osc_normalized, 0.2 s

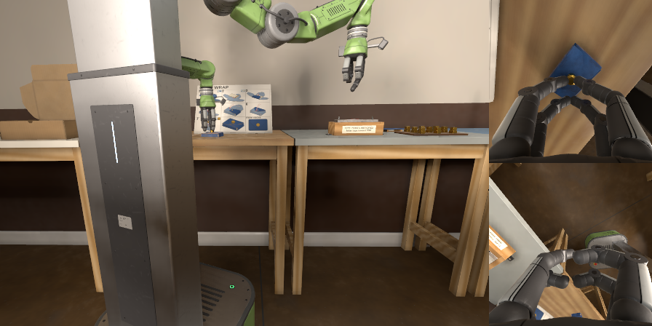R 364 -498 990, 0 0 -100, -99 14 0, 0, tips 1 0 147, 18 11 109, -18 11 109, -18 -11 108. L 404 112 840, 1 0 -100, -73 -69 -1, 7, tips 19 12 146, 18 -11 145, -18 -5 146, -18 7 146. Base. Camera -546 -490 909, 89 39 -21, 40 -92 -1

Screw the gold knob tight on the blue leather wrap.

[0.000, 0.000, 0.000, 0.000, 0.000, 0.000, 1.00, 0.000, 0.000, 0.000, 0.000, 0.000, 0.000, 0.000, 0.000, 0.000, 0.000, 0.000, 0.000, 0.042, 0.021, 0.000, 0.001, 0.000, -0.669, 1.00, 0.000, 0.000, 0.000, 0.000, 0.000, 0.000, 0.000, 0.000, 0.000, 0.000, 0.000, 0.000, 0.000, 0.000, 0.000]
